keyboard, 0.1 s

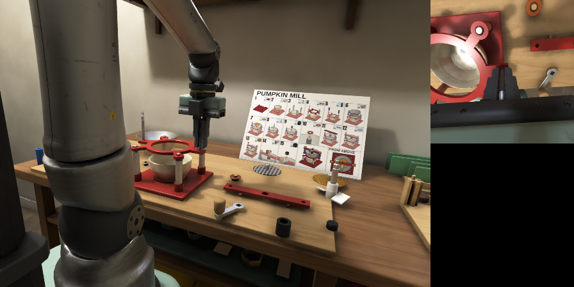R -30 167 621, -1 100 0, 92 1 -38, 8. Base. Camera 1117, 1 26 97, 100 -5 0

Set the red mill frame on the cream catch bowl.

> f2 x8
